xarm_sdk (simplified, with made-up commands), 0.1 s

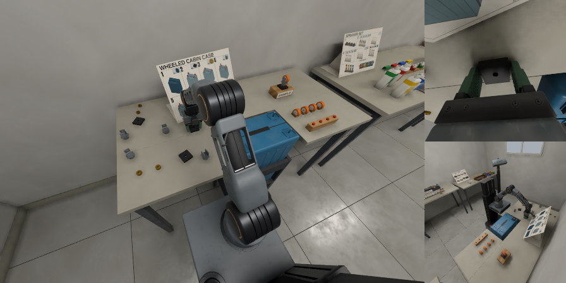R 574 18 17, 0 1 -100, 0 -100 -1, 58. Base. Head -22 52. Camera 10 138 612, 57 -23 -79, -38 -93 0
arm.set_servo_cartesian([573.7, 18.2, 16.9, -179.5, 0.0, -0.2])
arm.set_gripper_position(528)
base.move(0.0, 0.0, 0.0)
head.move(-22.1, 52.0)

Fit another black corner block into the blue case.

arm.set_servo_cartesian([573.8, 18.2, 16.5, -179.5, -0.1, -0.2])
arm.set_gripper_position(207)
base.move(0.2, 0.0, 0.0)
